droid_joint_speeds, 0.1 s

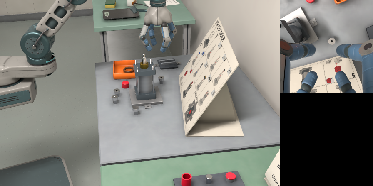R joints 23 0 35 56 -2 89 -24, 644 -239 181, 0 0 -100, 100 7 0, 57, tips 0 -39 157, 37 0 157, 0 37 157, -37 0 157. Torso joints 525. Base. Camera 98 -1490 767, 30 81 -51, 93 -37 -4

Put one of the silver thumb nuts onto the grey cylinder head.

[0.01, -0.06, 0.08, 0.45, -0.10, -0.52, -0.27, 0.68, 0.000, 0.017, 0.010, -0.016, 0.000, 0.003, 0.000, -0.016, 0.002, 0.015, 0.000, 0.003, 0.000, 0.000, 0.000, 0.00]
